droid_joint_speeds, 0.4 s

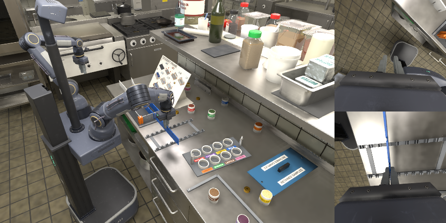R joints 70 33 61 112 -58 61 -55, 378 -369 102, 0 0 -100, 97 -25 0, 3. L joints -19 -18 -39 116 -31 74 6, 260 399 251, 0 0 -100, 30 -96 0, 18. Torso joints 580. Base. Camera -381 -1156 1009, 57 58 -59, 71 -70 0

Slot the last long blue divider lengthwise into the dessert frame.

[-0.43, -0.08, 0.09, 0.08, 0.14, 0.16, 0.45, 1.00, 0.00, 0.00, 0.01, -0.01, 0.00, 0.01, 0.00, 0.83, -0.003, 0.000, 0.000, 0.000]
